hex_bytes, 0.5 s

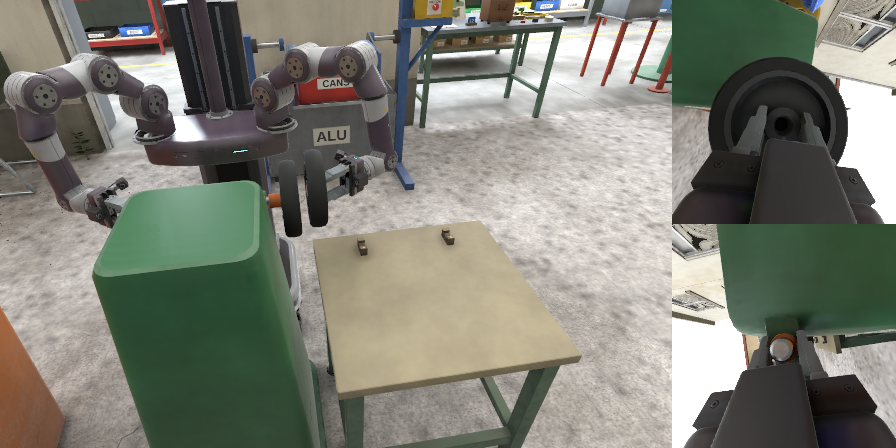R -516 560 832, 91 0 -42, 0 100 0, 36. L -46 541 903, -74 0 -67, 1 -100 -1, 48. Base. Camera 769, -2 59 81, 100 3 0

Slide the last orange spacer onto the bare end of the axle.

7E47FD7938008008004D482FDB87F78008008009A1800800800
